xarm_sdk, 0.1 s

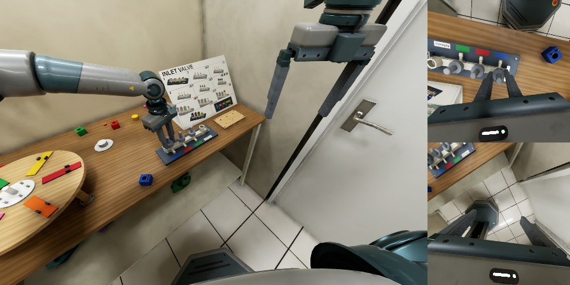R 391 -269 315, 0 0 -100, -12 -99 0, 128. L 601 103 58, 0 0 -100, -76 66 0, 33. Base. Camera 134 -15 513, 68 -12 -72, -18 -98 0
right.set_servo_cartesian([391.4, -268.6, 315.1, 179.9, -0.1, -6.9])
right.set_gripper_position(850)
left.set_servo_cartesian([600.9, 102.9, 58.1, 179.8, 0.2, -131.0])
left.set_gripper_position(217)
base.move(0.0, 0.0, 0.0)

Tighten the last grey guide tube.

right.set_servo_cartesian([391.2, -268.5, 315.2, 179.9, -0.1, -6.9])
left.set_servo_cartesian([600.9, 102.5, 58.2, 179.7, 0.1, -152.0])
left.set_gripper_position(153)
base.move(0.0, -0.1, 0.0)
